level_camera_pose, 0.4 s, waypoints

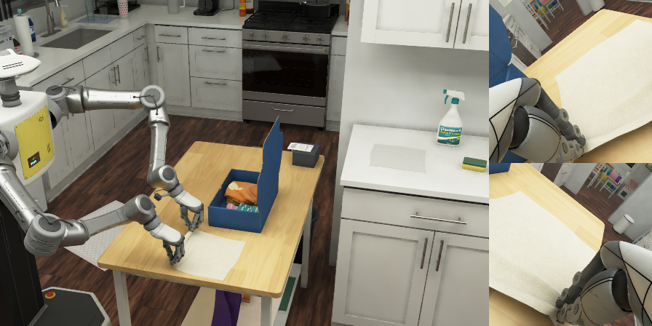R -251 1212 1650, 1 100 0, 97 -1 -25, 0, tips 17 40 136, 25 51 135, 7 54 136, -11 51 132. L -203 1211 1847, 1 100 0, -97 1 25, 0, tips 17 -42 135, 25 -50 134, 6 -53 136, -11 -51 132. Base. Camera 1245, 0 45 89, 100 0 0
R437803662501600500597499475000t500500500i500500500m500500500r500500500 L449803712501600500403501525000t500500500i500500500m500500500r500500500 B500500500

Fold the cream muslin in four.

R422803666500600500597500475000t502517495i498495498m499496498 L434803716500600500403500525000t502489496i498505498m500504498
